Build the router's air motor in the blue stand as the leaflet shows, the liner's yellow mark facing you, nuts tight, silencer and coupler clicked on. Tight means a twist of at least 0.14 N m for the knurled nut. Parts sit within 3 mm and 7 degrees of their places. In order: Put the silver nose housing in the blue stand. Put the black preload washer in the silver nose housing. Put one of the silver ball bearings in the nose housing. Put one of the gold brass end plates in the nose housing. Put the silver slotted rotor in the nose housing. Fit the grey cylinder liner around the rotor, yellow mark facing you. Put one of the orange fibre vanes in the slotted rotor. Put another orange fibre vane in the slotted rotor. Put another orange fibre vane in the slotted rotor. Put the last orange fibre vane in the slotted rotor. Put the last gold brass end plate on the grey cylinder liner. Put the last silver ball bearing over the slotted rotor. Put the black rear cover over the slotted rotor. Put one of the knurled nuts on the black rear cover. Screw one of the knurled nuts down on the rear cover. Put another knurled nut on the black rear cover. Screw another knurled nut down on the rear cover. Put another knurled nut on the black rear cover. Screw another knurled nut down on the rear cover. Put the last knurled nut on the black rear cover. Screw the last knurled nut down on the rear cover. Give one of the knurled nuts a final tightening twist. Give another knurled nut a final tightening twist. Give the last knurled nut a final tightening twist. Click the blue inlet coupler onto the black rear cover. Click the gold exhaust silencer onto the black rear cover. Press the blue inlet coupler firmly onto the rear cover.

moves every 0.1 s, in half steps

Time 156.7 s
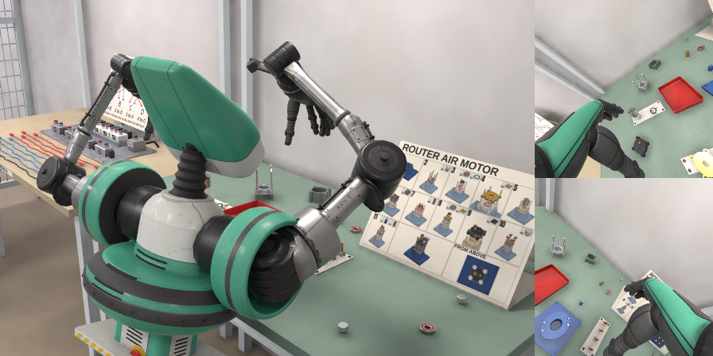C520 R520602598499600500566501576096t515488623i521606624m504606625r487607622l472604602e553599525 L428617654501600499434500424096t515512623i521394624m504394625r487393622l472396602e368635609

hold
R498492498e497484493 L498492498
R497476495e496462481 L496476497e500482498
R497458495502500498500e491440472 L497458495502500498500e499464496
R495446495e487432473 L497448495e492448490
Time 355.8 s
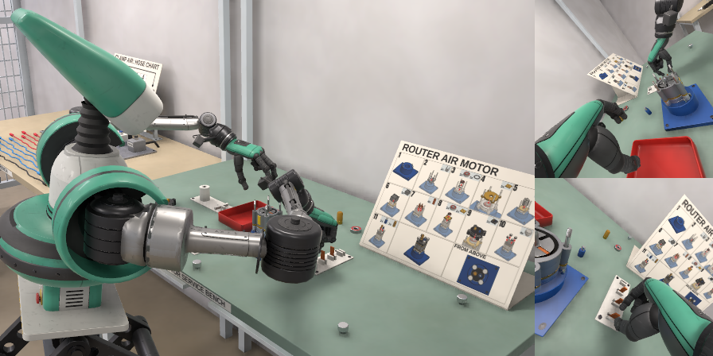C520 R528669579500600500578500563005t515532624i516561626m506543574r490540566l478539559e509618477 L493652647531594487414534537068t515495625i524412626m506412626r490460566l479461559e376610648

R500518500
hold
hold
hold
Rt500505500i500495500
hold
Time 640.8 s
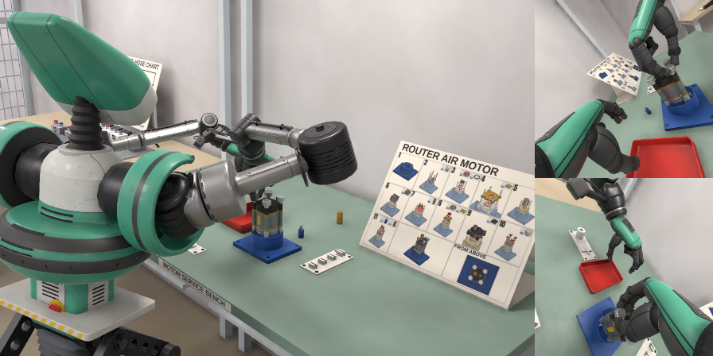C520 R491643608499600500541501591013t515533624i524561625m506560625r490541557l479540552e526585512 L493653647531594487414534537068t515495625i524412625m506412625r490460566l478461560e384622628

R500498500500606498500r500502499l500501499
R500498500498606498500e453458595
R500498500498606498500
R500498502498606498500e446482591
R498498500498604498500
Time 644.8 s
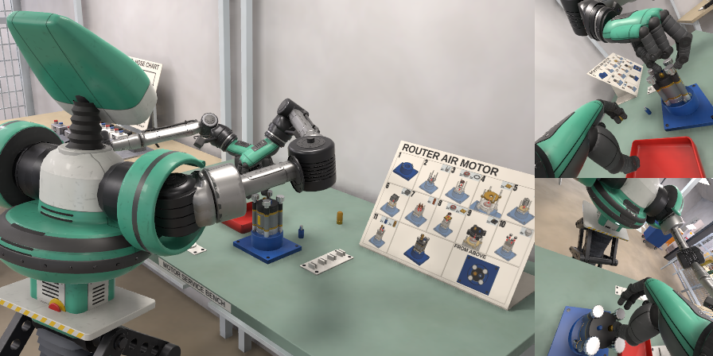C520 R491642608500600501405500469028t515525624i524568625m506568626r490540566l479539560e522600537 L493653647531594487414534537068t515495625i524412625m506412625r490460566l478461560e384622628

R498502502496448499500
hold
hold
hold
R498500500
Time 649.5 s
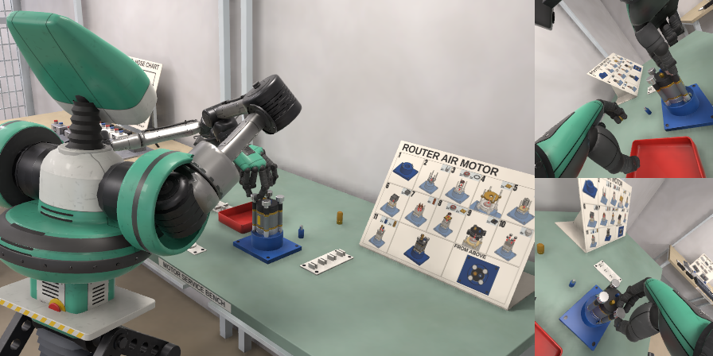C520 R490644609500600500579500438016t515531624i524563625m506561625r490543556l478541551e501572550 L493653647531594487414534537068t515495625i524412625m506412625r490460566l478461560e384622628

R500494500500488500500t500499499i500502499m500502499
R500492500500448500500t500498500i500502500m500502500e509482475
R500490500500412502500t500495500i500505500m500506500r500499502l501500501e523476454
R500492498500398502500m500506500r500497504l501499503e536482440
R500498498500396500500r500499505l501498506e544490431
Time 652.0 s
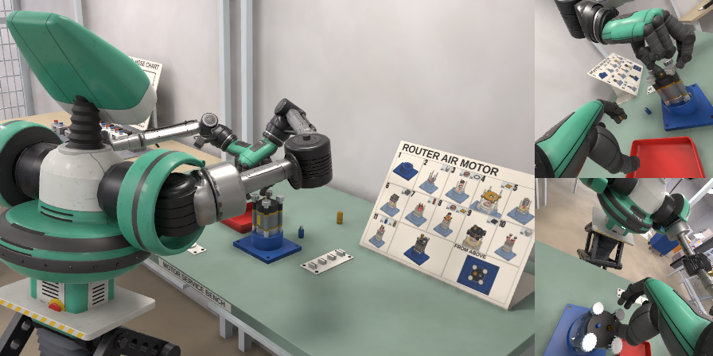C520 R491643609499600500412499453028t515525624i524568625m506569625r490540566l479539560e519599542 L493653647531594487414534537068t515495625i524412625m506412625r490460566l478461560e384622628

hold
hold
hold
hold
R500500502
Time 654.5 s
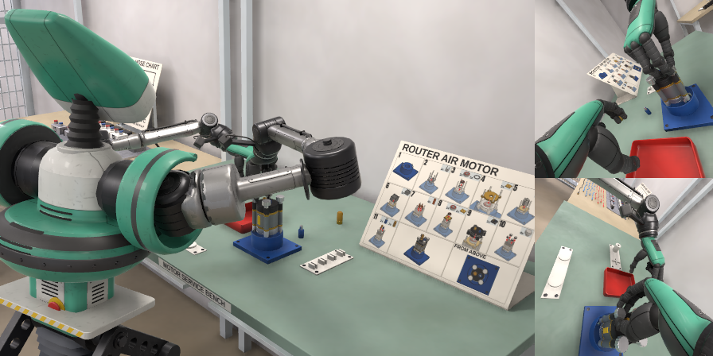C520 R491643609499600500488500599013t514533624i524561625m506560625r491540558l479540553e528590506 L493653647531594487414534537068t515495625i524412625m506412625r490460566l478461560e385622628

R498500500500594498500r499501499l500501499
R500500502500600498500e479452555
R500500502500604498500
R500500502498606498500r500501499l500501499
R500500502498606498500e455462595
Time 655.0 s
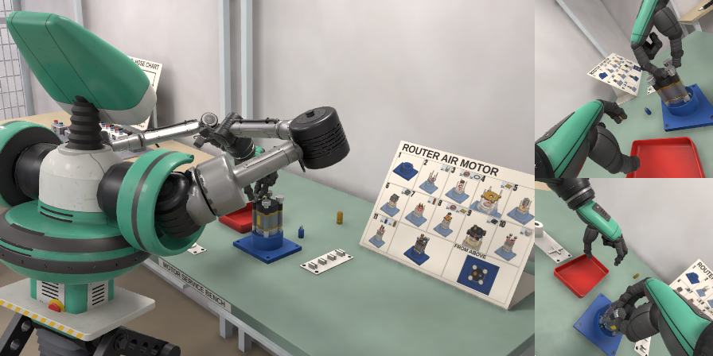C520 R491644608499600501573500569013t514532624i524561625m506560625r490541557l478542552e522580522 L493653647531594487414534537068t515495625i524412625m506412625r490460566l478461560e384622628

R500498502498606498500
R500498502498606498500e445484593
R500500500496606497500
R500500500496606497500e445492573
R498500500498606500500t505519494m499491496r500501500e433474562
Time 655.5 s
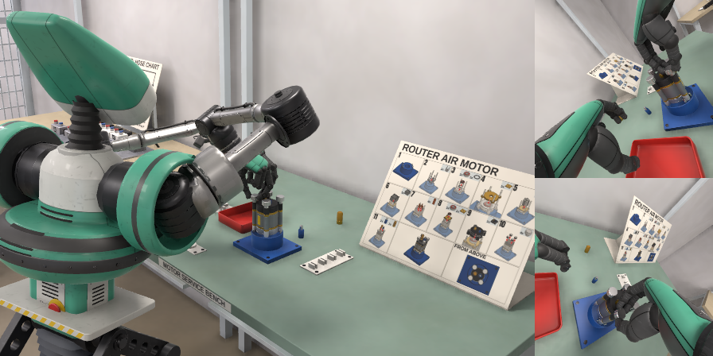C520 R490644609500600501597500477013t513532624i524560625m506560625r490542556l478542551e509576544 L493653647531594487414534537068t515495625i524412625m506412625r490460566l478461560e384622628

R498498500498592500500e440474545
R500498500498552500500
R500498500498518500500
hold
hold
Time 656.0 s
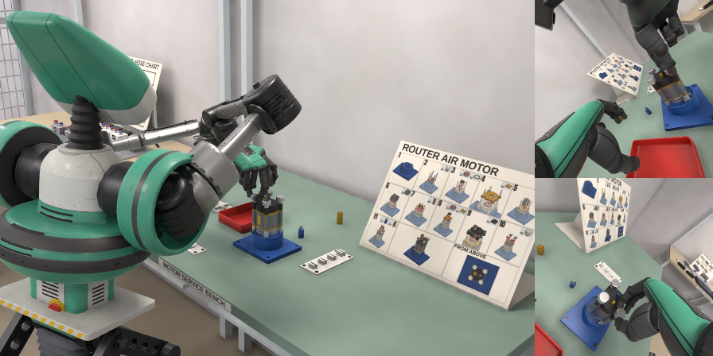C520 R490644609501600501578500438013t514532624i524561625m506560625r490543556l478542551e501573550 L493653647531594487414534537068t515495625i524412625m506412625r490460566l478461560e384622628

Rt503512496i499495498m500494497
R500496498t501503499i500499499m500499499
Rt500499500i500501500m500501500
R498494500498492502500t500499500i500502500m500502500
R498492500500456502500t500499500i500502500m500502500e506482479
R500490498500418502500t500498500i500503500m500502500e521474455
R500492498500400502500t500495500i500505501m500506500r500499502l500499501e534480441
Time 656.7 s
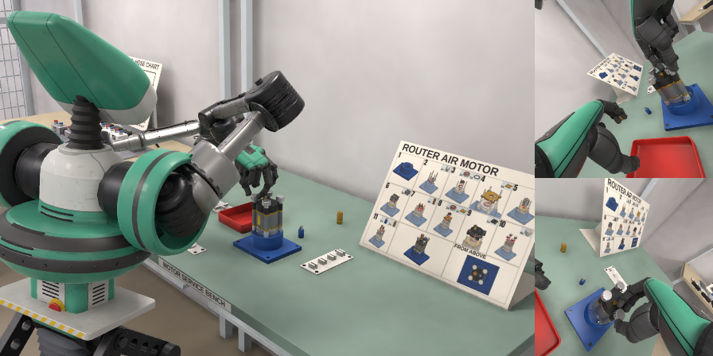C520 R491642609500600500594500466019t514529624i524563624m506563625r490543556l478542551e503569545 L493653648531594487414534537068t515495625i524412625m506412625r490460566l478461560e385622628

R500496498500396502500t501495500r500499504l501498505e544490431
R500500498500396500500l500499503
R500500498500396500500i500502500m501502500r500499506l501498505e553512417
R500500500500394502500r500499505l500499504
R500500500500396502500r500499505e554538409
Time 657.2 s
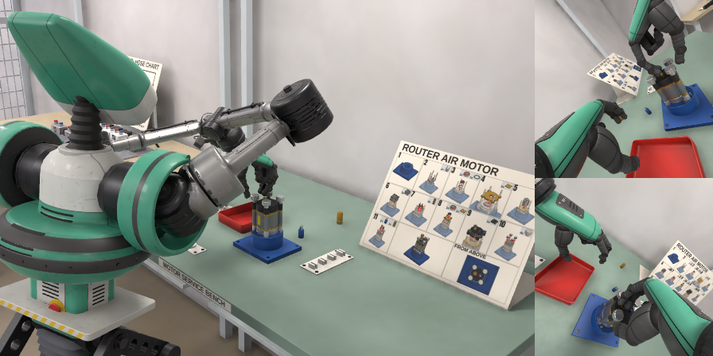C520 R491642609500600499580500560029t515525624i524568625m506569625r490541563l479539557e517571524 L493653647531594487414534537068t515495625i524412625m506412625r490460566l478461560e384623628

R498500498500396502500r500500502l500500502
R500500498500396502500r500500502e540550422
R500500500501402504500l501500501
R502498500501410504500
R502500500499414504500e520554483
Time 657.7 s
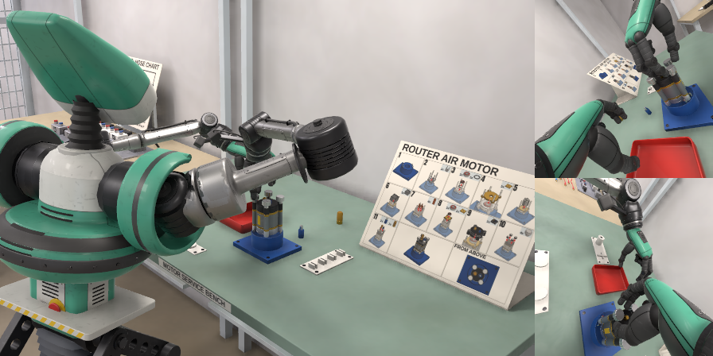C520 R491642608501600499498501600029t515524624i524569625m507569625r490541566l479539559e526584507 L493653647531594487414534537068t515495625i524412625m506412625r490460566l478461560e384622628

R502500502500414502500e520566500
R502500500499412504500e517566518
R502500498499406504500
R500500500499402504500
R498500500497398504500
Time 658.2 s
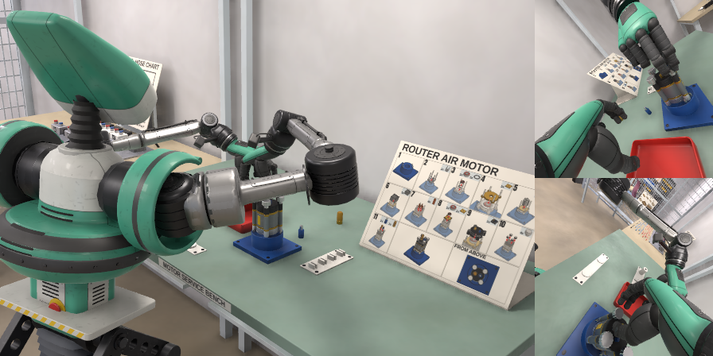C520 R492641609501600500423501564029t515524624i524569625m507569625r490541566l479539559e529597514 L494653647531594487414534537068t515495625i524412625m506412625r490460566l478461560e384622628

R498500502497396504500e483512586
R498502502497394504500
R498502500498394502500
R498504500498396502500e457496594
R496506499496406501500
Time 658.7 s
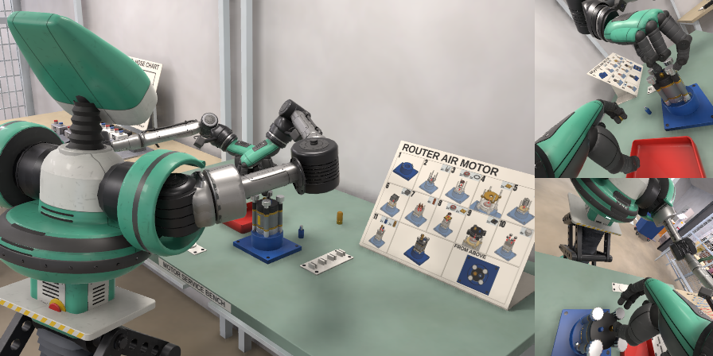C520 R491643609500600501404500471029t515524624i524569625m507569625r490541566l479539559e522599537 L494653647531594487414534537068t515495625i524412625m506412625r490460566l478461560e384622628

R496502499498442502500
hold
hold
hold
hold
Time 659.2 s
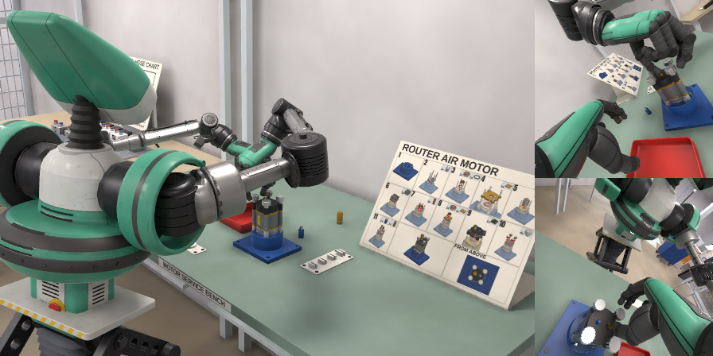C520 R491643609499600500415499448029t515524624i524569625m506569625r490541566l479539559e518599543 L494653647531594487414534537068t515495625i524412625m506412625r490460566l478461560e385622628

hold
R498498498
hold
hold
R500500500
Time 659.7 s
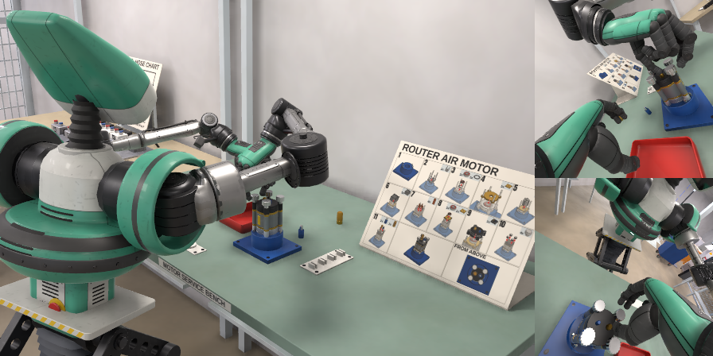C520 R491643608499600500415499448029t515524624i524569625m507569625r490541566l479539559e518599543 L493653647531594487414534537068t515495625i524412625m506412625r490460566l478461560e385622628

R500502500t500506500i500495500m500495500
Rt500510500
R500502500t500504500i500495500m500495500
Rt500501500i500495500m500495500
R498500500t500498500i500495500m500495500
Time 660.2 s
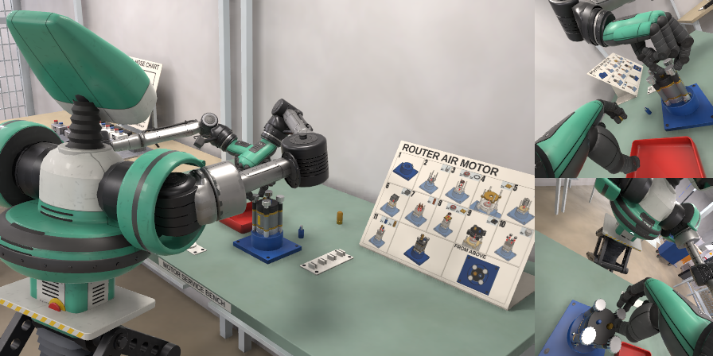C520 R491643609499600500415499448018t515530624i524562625m507563625r490541566l479539559e518600543 L493653647531594487414534537068t515495625i524412625m506412625r490460566l478461560e385622628

R498500500500506498500t501505499i499498499m500498499r500500499e503494494
R500500500500544498500t501512497i499497499m500497498r500500497l500500498e519490467
R502500498500584500500t501516495i499497498m499497497
R501498496500602500500t502515495i499495498m499496498r500500497l501500497
R499498496502606500500t502515495i499493497m499494497r500500497e536494407
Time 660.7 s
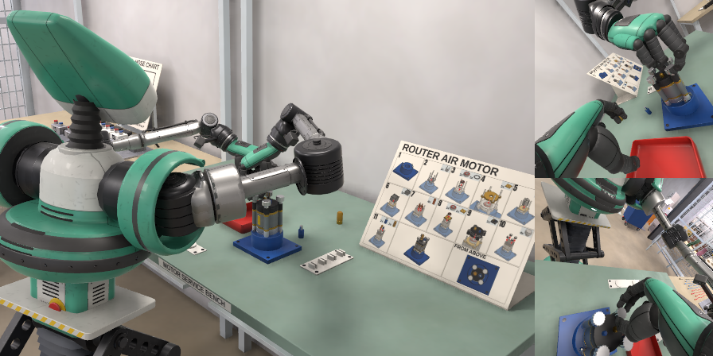C520 R491644609501600499400501507014t514533623i523562625m506562624r490541563l479539557e524599531 L494653647531594487414534537068t515495625i524412625m506412625r490460566l478461560e385622628

R498496498502606500500t504516495i499492497m500493497l501500498
R498496500502604500500r500500497l500500498
R498496500502604498500t504517495m500492498l500500498e511482423
R498496500502602498500i498492498r500500497l500500498
R498498500502596500500e499474451
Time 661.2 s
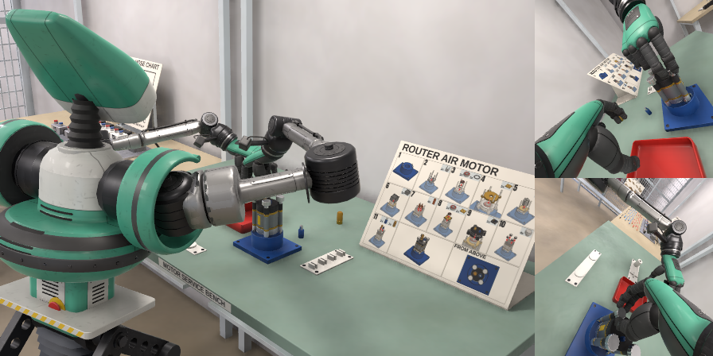C520 R491643608500600499449501586013t514533624i524562625m506562625r491540559l479539554e529595510 L493652647531594487414534537068t515495625i524412625m506412625r490460566l478461560e385622628

R498498500502590500500t503517494i498491497m500493497r499501497l500501498
R498498502500588498500
R500498502500590498500e489464512
R500498500500594498500r500501499l500501499
R500498500501598496500
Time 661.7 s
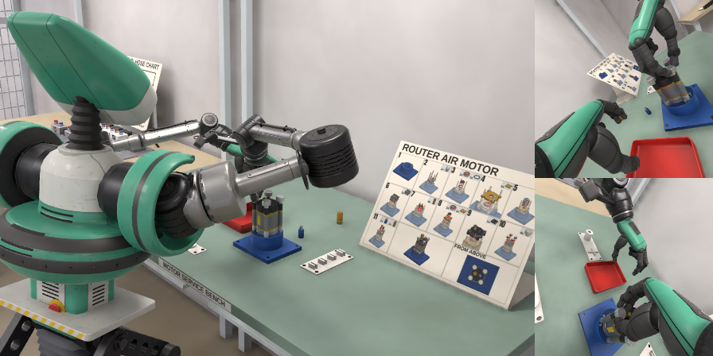C520 R491644608499600499532501595013t514533624i523561625m506561625r490541557l478541552e527587509 L493653647531594487414534537068t515495625i524412625m506412625r490460566l478461560e384623628

R500498502501604496500e471450574
R500498500501606496500r500502499
R502498500499606496500
R502498502498606498500e449472596
R500498500498606498500
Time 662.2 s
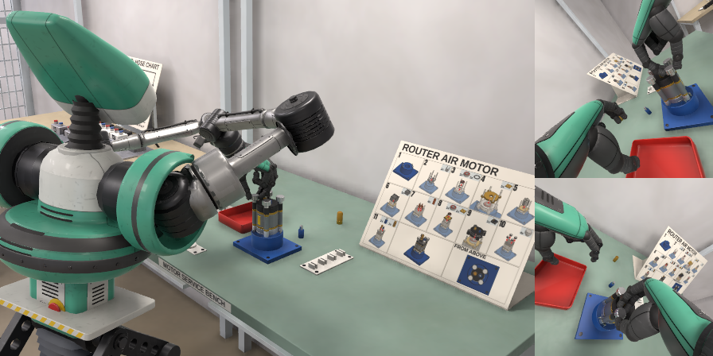C520 R490644609499600501597501525013t514533624i523561625m506561625r490543556l478541551e517577532 L493653647531594487414534537068t515495625i524412625m506412625r490460566l478461560e384622628

R500498500498606498500
R500498500498604498500e444488571
R500498498498604498500e436472557
R500496498498592498500e440474545
R500496498498552500500
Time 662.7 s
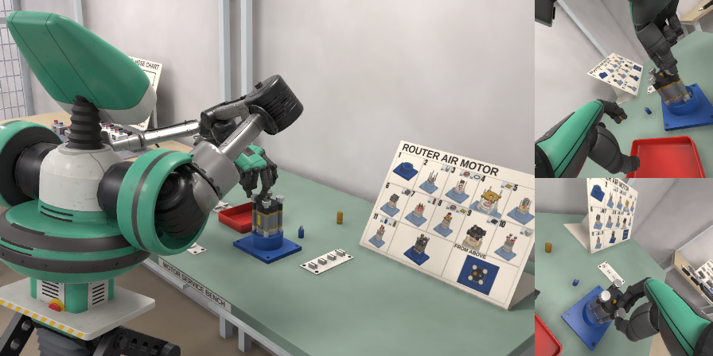C520 R490644609500600500580500440013t515533624i523561625m506561625r490543556l478541551e502572549 L493653648531594487414534537068t515495625i524412625m506412625r490460566l478461560e384622628

R500496498498516500500
hold
hold
hold
R500496498500500500500t501511497i499495499m500496498
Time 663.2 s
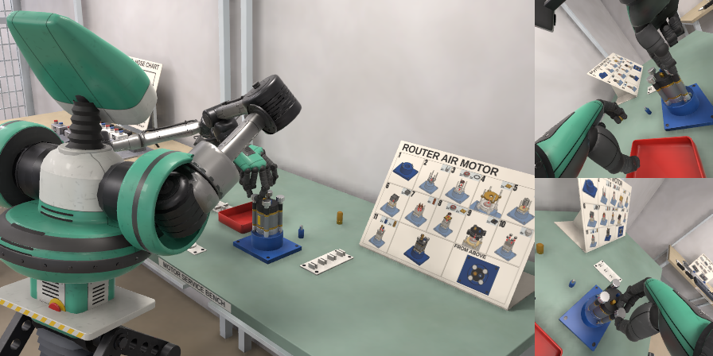C520 R490644609500600500578500438013t515533624i523561625m506561625r490543556l478541551e501572550 L493653647531594487414534537068t515495625i524412625m506412625r490460566l478461560e384622628

R500496498t500502500i500499500m500499500
Rt500499500i500501500m500501500
R500494498500492500500t500499500i500502500m500502500
R500492498500456500500t500499500i500502500m500503500e508482477
R500490498500418502500t500499499i500503500m500503500e521474455
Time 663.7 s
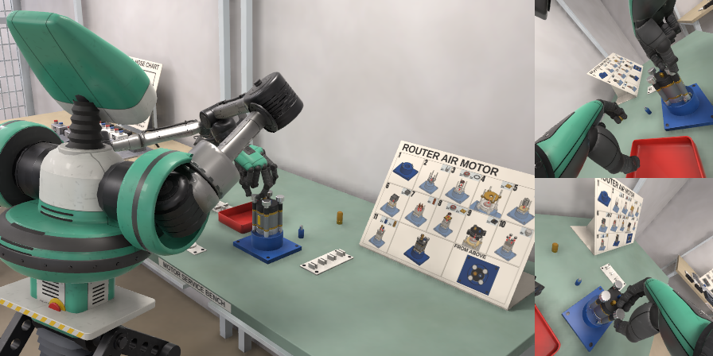C520 R490643609500600500590500457019t514530625i524564625m506564625r490543556l478541551e502571548 L493653648531594487414534537068t515495625i524412625m506412625r490460566l478461560e385622628

R500492498500400502500t500495499i500504500m500505500r500498502l500499502e534480441
R500496498500396502500i500504500r500499504l500499503e542488431
R500498500502396502500t501496500r500498507l501497504
R500500500502396500500l501499505
R500500500502396500500i500501500r500500504e554524411
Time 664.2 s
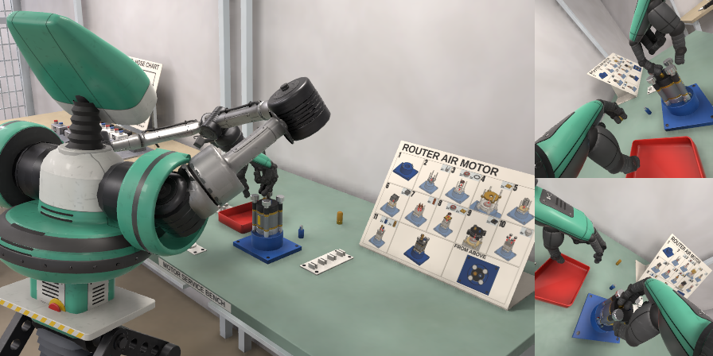C520 R491642609500600500585500552028t515525624i524568625m506568625r490541563l479539556e514570529 L493653647531594487414534537068t515495625i524412625m506412625r490460566l478461560e384622628

R500500498500396502500r500500502l500500503
R498500498500396502500r500500502
R500498500502396502500l500500502e540552422
R502500500499402504500
R502500500499410504500r500499501
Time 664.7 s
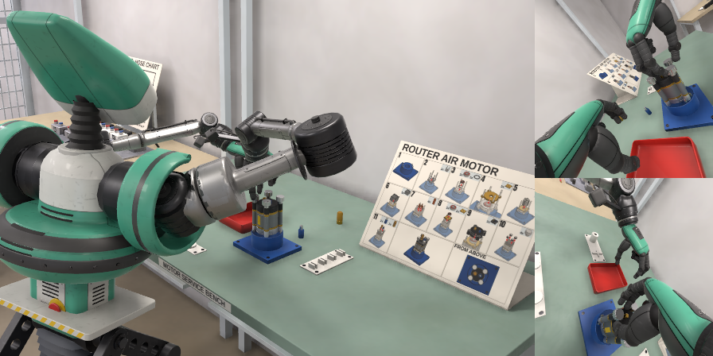C520 R491642608501600499507501600029t515525624i524569625m506568625r490541565l479539559e525581508 L493653647531594487414534537068t515495625i524412625m506412625r490460566l478461560e384622628

R500500502501414504500
R502498502502414502500e521566498
R502498500500412502500e519572518
R502502498497406504500
R500502500499402504500
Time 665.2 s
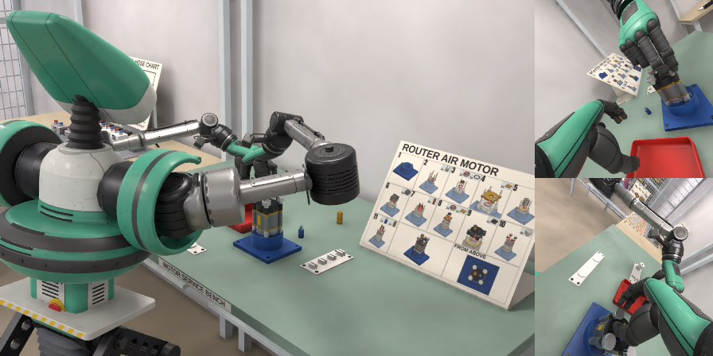C520 R491642608501600500429501571029t515525624i524569625m506568625r490540566l479539560e529596510 L494653647531594487414534537068t515495625i524412625m506412625r490460566l478461560e385622628

R500498502499398504500
R500500500497396504500e484510584
R498502500497394504500
R498502502498394502500
R498504502498396502500e458496592
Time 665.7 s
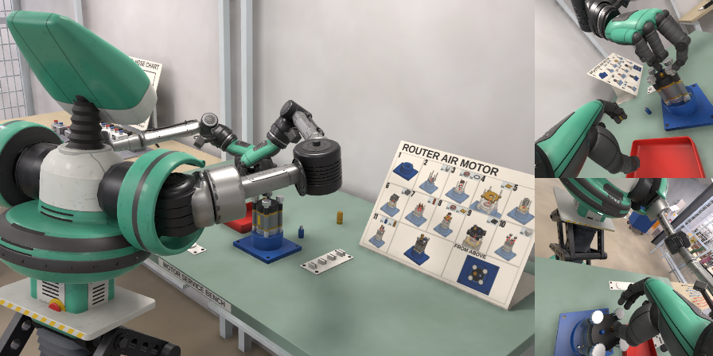C520 R491642609500600501402500480029t515525624i524569625m506568625r490540566l479539560e524600532 L493653647531594487414534537068t515495625i524412625m506412625r490460566l478461560e384622628

R496506499496406501500
R496502499496442499500
R498502500498480500500
hold
hold
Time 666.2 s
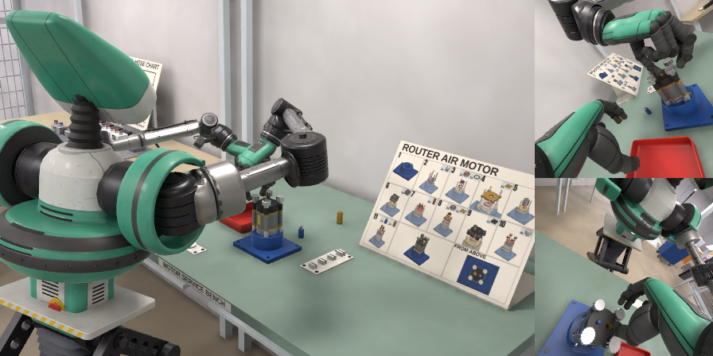C520 R491643609499600500415500447029t515525624i524569625m506568625r490540566l479539560e518599543 L493653647531594487414534537068t515495625i524412625m506412625r490460566l478461560e385622628

hold
Rt500499500
R498500500t500505500i500495500m500496500
R500502498t500509500i500491500
R500502498i500496500m500496500
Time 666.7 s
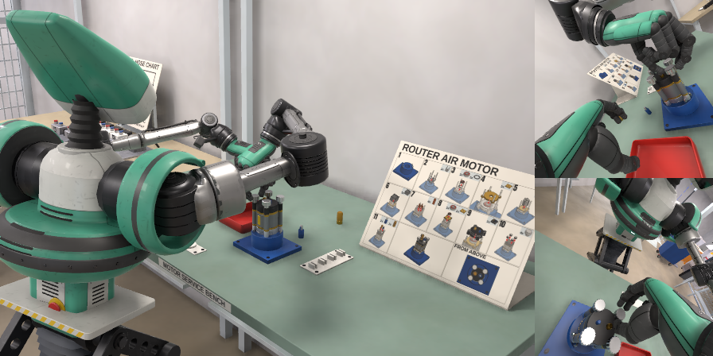C520 R491643608500600500415500448019t515530624i524563625m506565625r490540566l479539560e518599543 L493653647531594487414534537068t515495625i524412625m506412625r490460566l478461560e385622628

Rt500503500i500495500m500496500
Rt500497500m500496500
R498500500500508500500m500496500
R500500500500544500500t501507498i499498499m500499499l500500499e519492465
R502500500500584498500t501515496i499495498m500496498r500500497l500500497
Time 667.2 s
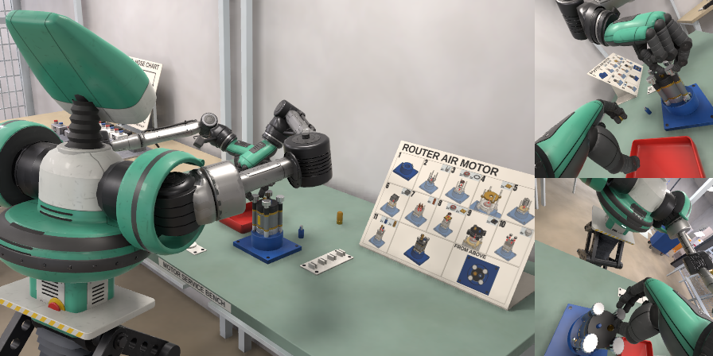C520 R491644609500600500405500468016t515530624i524561625m506562625r490540566l478539559e520599540 L493653647531594487414534537068t515495625i524412625m506412625r490460566l478461560e385622628

R502500498500602498500t502521494i498492497m499493497l501500497
R500498498502604500500t502518495i499491497m499492497r500500497e537494405
R498498498502606500500i498490497r500500497l501501498
R498498500502606500500m500491496l501501498
R500498500502604500500r500500497l500500498e511482421
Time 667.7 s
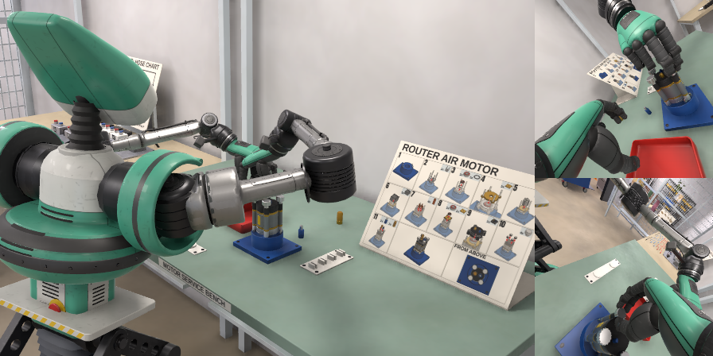C520 R491644609500600499421501561013t514533624i523560625m506561624r490540561l479540555e528597517 L493653647531594487414534537068t515495625i524412625m506412625r490460566l478461560e384623628

R500500500502602498500t503517494r500500497l500500498
R500500500502596498500
R500500500502590500500r500501497l500501498e495472473
R500500500500588500500
R500500500500590498500
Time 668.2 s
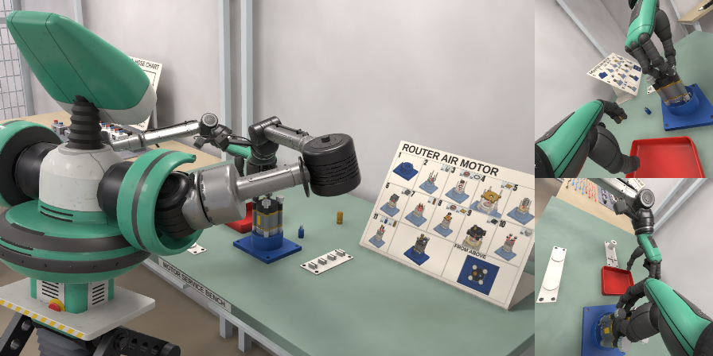C520 R491644608499600499497501600013t514533624i523561625m506561624r491541557l479541552e528590506 L493653647531594487414534537068t515495625i524412625m506412625r490460566l478461560e385622628

R500500500500594498500r499501499l500501499
R500500500500600498500e482458553
R500500500500604498500
R500500500500606498500r500502499e463456587
R500498500500604498500
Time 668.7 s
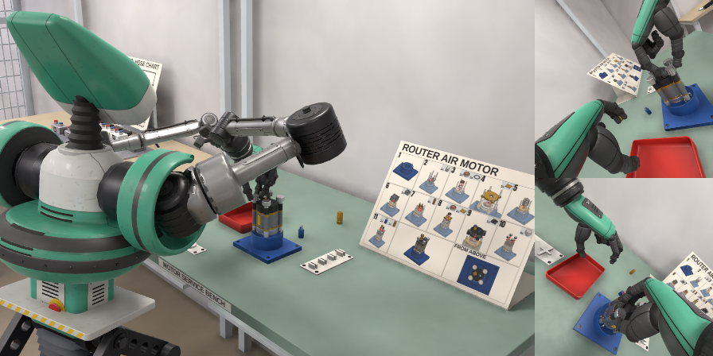C520 R491644608499600500579500561013t515533624i523561625m506561624r490542556l478542552e522580522 L493653647531594487414534537068t515495625i524412625m506412625r490460566l478461560e384622628

R500498500498604498500e447470596
R500498500498606498500
R500498500500606498500m500493497l500500499e447494583
R498500500500604500500e446488567
R498500500498604500500e438478559
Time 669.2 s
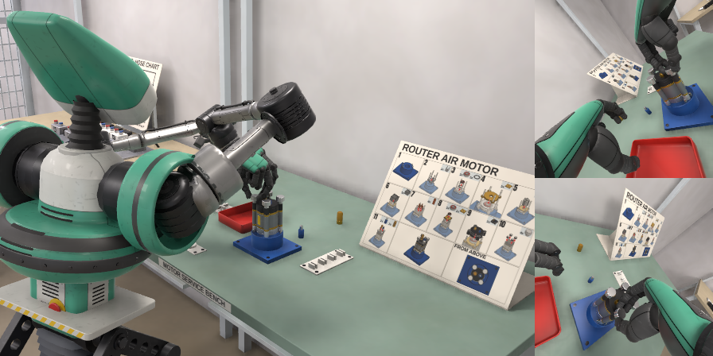C520 R490644609500600500594501467013t514533624i523560625m506561624r490543556l478542551e508575544 L493653647531594487414534537068t515495625i524412625m506412625r490460566l478461560e384622628

R498498498498592500500e448486547
R498498498500552498500
Rt503516495
Rt503511497i499493497m499495498
Rt503513496i499492497m499494497
Rt502509497i499495498m500496498
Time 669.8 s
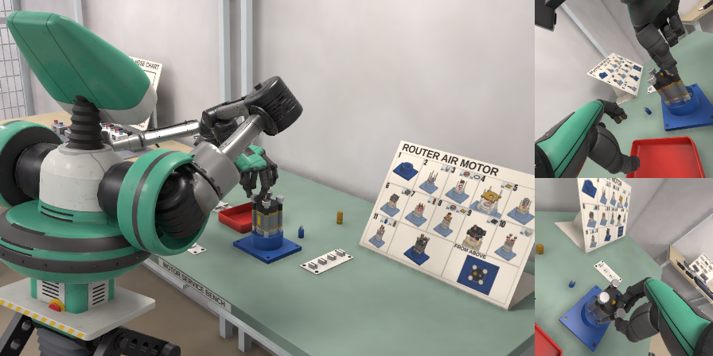C520 R490644609500600500578500438013t514532624i524560625m506561624r490543556l478542551e502573550 L493653647531594487414534537068t515495625i524412625m506412625r490460566l478461560e385622628

R500496500t500502500i499499500m501499500
Rt500499500i500501500m501501500
Rt500499500i500501500m500501500
Rt500499500i500502500m500502500
R500496500t500498500i500503500m500503500e494492499
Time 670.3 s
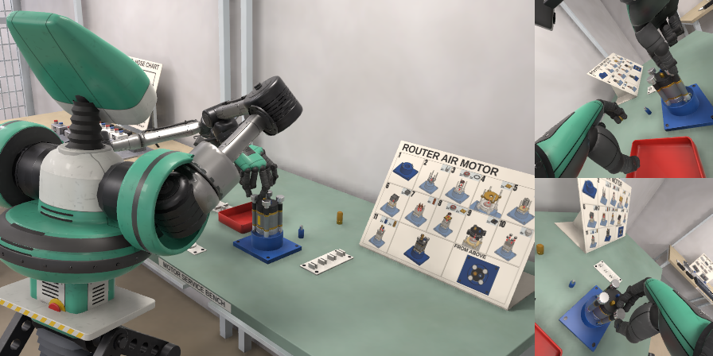C520 R490644609500600500579500438018t514530624i524563625m507563625r490543556l478542551e502573550 L493653647531594487414534537068t515495625i524412625m506412625r490460566l478461560e384622628

R500494500500488502500t500495500i500506500m500505500r500499502l500499501e489478492
R500494498500448502500t501495500r500496504l501498505
R498496498500410502500m500503500r500499505l500499504
R500498498500396500500r500499503l501498504
R502498498500396500500m500501500r500501504l501499504
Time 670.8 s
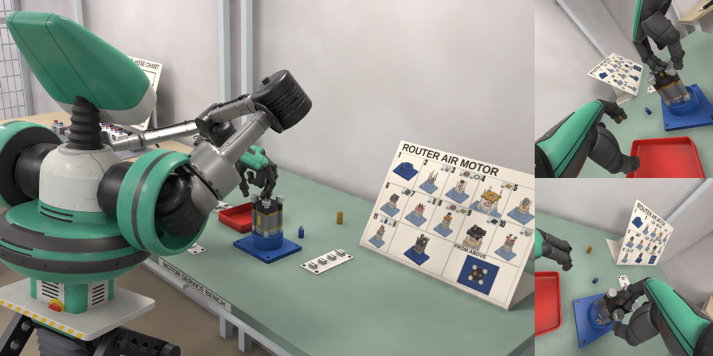C520 R490643608500600500600500500028t515525624i524568625m507568625r490541561l478539555e506568541 L493653647531594487414534537068t515495625i524412625m506412625r490460566l478461560e384622628

R500500498500396502500l501499504e552502420
R500500500500394502500r500501503l500501503
R500500500502394502500r500500502l500500502e554526409
R500500498502394502500l500500501
R500498498502394502500r500499501
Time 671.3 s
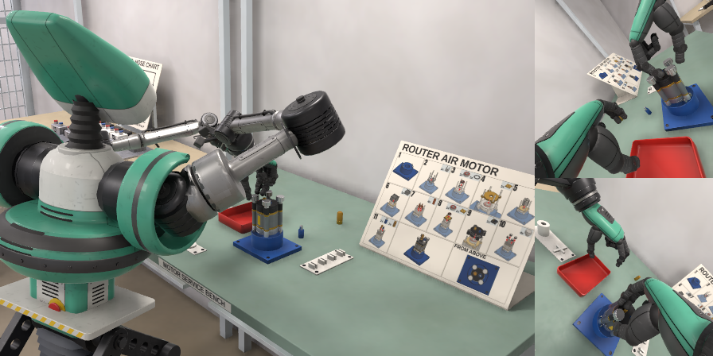C520 R491642608500600499553501585029t515525624i524568625m507569625r490541565l479539559e520574518 L493653647531594487414534537068t515495625i524412625m506412625r490460566l478461560e385622628

R500500498500398502500r500499501e536552428
R502500500500404502500
R502498502501410504500
R502500502501414504500e519554485
R502500500500414502500e519566506
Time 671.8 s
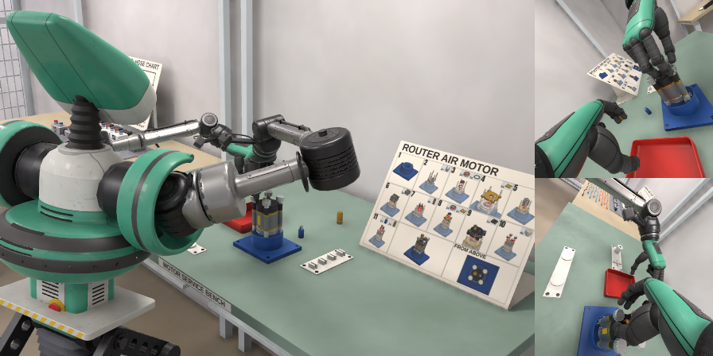C520 R491642608501600500469501595029t515525624i524568625m507569625r490540566l479539559e527587506 L493653647531594487414534537068t515495625i524412625m506412625r490460566l478461560e384622628

R502500500500412502500e518570524
R502502500499404504500
R502506498497396504500
R500504500497394504500
R498506500499410504500
